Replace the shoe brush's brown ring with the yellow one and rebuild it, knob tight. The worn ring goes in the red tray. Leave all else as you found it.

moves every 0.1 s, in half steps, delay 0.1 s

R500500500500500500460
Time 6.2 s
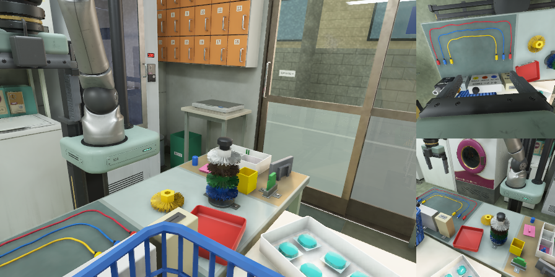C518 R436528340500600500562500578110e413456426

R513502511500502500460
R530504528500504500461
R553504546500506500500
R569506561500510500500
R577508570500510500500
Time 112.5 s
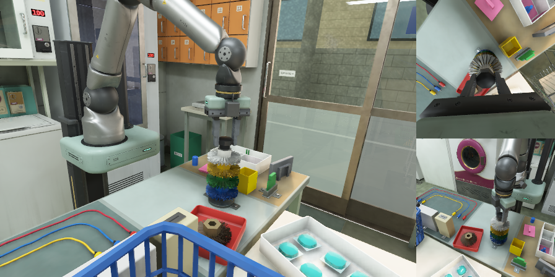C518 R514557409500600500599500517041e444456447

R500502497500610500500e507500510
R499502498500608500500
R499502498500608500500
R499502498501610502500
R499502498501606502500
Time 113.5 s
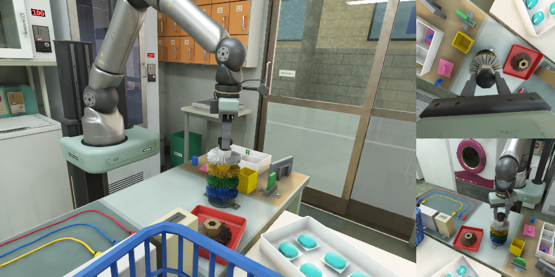C518 R514557409500600500497500400041e448456455

R499500498500498500511
hold
hold
hold
R501500502500496500500
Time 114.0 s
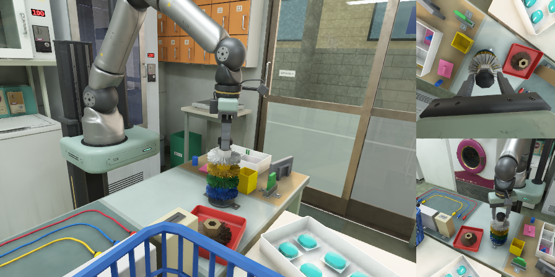C518 R514557409500600500496500400052e448456455

R501502502500472500500
R500502500500442500500
R500500500501416502500
R500498500501400502500
R500500500502394499500
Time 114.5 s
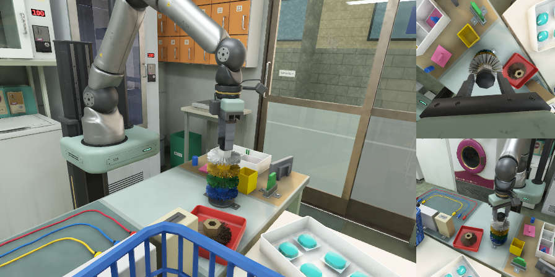C518 R514558409500600500535500406052e447456453

R500500500502390499500
R500500500500390500500
R500500500500390500500
R500500500500392500500
R500500500500392500500
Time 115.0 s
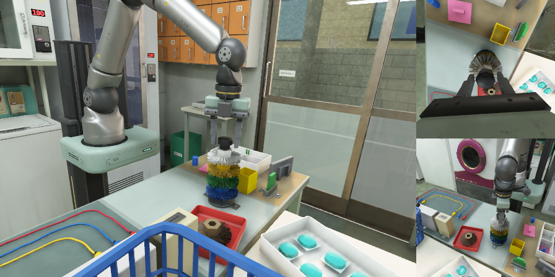C518 R514557409500600500598500482052e445456448

R500500500500390500500
R500500500500390500500e486502473
R500500500500390500500
R499500498500392500500
R500502500500392500500
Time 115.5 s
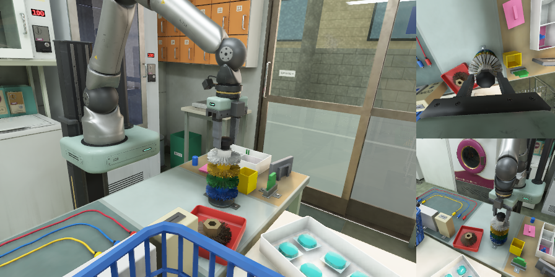C518 R514557409500600500565500576052e441456442

R500502500500390500500
R500500500500390500500
R500498500500392500500
R500500500500392500500
R500502500500390500500
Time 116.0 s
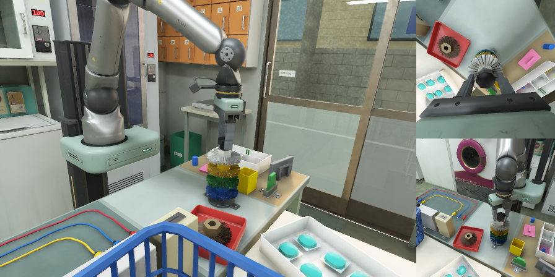C518 R514557409500600500468500595052e438457437

R500500500500390500500
R500500500500392500500
R500500500500392500500
R500500500500390500500
R500500500500392500500e484516464
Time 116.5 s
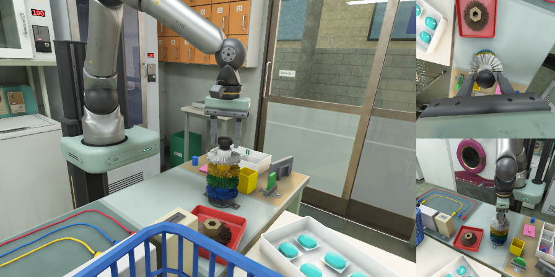C518 R514558409500600500402500520052e435459430

R500500500500394500500
R500500497500408500500
R500500500500428500500
R500500500500460500500
hold
